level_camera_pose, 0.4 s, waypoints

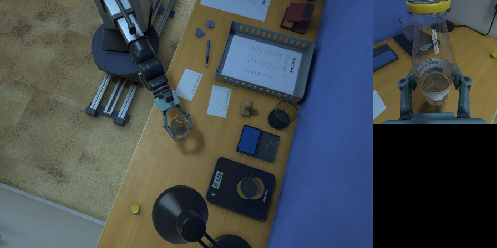R -17 916 263, 44 36 -82, -88 -4 -48, 60. Base. Camera 1783, 0 95 30, 100 0 0
R496729316544536418412496452060 B500500500

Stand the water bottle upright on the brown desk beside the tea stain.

R492734323545534417412500453051
